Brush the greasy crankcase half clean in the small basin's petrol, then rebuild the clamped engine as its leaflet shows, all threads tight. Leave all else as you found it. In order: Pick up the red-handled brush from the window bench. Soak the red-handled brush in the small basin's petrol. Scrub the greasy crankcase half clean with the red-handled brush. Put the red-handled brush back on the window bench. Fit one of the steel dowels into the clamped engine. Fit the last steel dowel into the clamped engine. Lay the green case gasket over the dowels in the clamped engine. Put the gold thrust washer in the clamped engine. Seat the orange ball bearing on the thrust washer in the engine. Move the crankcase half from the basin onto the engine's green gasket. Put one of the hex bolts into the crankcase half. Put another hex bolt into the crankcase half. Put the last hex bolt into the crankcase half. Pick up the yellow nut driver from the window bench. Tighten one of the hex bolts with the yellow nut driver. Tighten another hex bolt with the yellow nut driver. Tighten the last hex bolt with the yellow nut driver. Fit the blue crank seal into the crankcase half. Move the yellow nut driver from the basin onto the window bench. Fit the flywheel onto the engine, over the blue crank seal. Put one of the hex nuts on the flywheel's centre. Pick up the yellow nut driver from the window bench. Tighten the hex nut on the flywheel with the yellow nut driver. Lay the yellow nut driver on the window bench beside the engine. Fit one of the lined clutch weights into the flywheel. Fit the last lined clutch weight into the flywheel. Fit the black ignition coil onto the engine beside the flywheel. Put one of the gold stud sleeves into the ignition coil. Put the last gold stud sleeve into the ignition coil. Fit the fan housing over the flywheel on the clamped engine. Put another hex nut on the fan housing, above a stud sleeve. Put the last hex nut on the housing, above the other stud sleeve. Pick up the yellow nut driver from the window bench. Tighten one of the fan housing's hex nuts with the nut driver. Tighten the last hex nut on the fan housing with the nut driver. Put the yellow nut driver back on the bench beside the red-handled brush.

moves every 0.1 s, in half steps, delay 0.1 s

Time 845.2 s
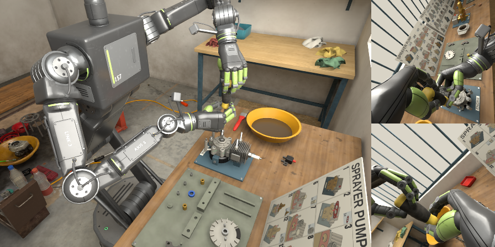C537 R535608424559499581581500441016t515527624i523558624m508559623r490543556l478542551e426629357 L532592423500600499480501598019t512470623i522439624m504433626r488440622l472439609e529539524

Rt504536485i498487495m500485493 L496494500t499470488i498517493m501515494
R496498500498496500500t502516496i499494498m501493497 L496494500500500498500t498487496i499507498m501507498
R498498500498484500500t500499500i500501500m500501500e511470467 L496496500500496498500t500501500i500499500m500499500r500499500l500499500
R500500498500472500500t500497500i500503500m499503500 L496498500502492500500t499502500i500497500m500497500r500497500l500497500
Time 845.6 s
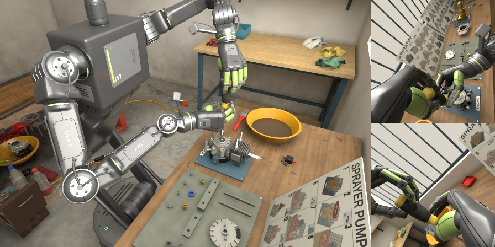C537 R534608424559499581581500441017t515527624i523559624m506559623r490543556l478542551e427629357 L532592424500600499479501598020t513471623i522439624m503433626r488440622l472439609e529539524

R502500496500468500500t500496499i500504500m499504500 L498498498502488500500t499503499i500495500m500495500r500495500l500495500
R505500494500468500500t500488499i500515501m500515501r500500503l501498502 L498498498500488500500t499512500i500486501m500487500r500484500l500484500
R504500496500468500500t500491500i500516501m501516502r500499504l501498503 L496500500500488500500t501513500m500490499l500484500
R502500498498468500500t500495500i500510500m501510501r500498507l501498506 L498500502500486500500t502508500i499492500m501496499r500489500
